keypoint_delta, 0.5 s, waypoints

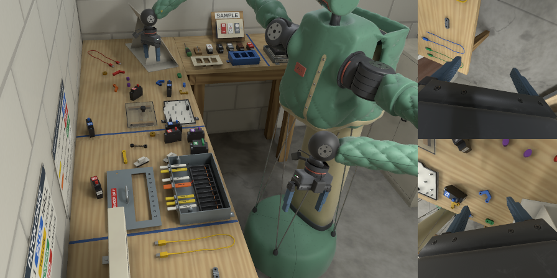R -254 984 2014, 6 99 -14, -73 14 66, 82. L 330 905 876, -16 96 -24, 93 23 28, 110. Base. Camera 1137, 3 60 80, 100 -5 0

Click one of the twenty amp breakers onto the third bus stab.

R490524459534502557482497442 L500500500
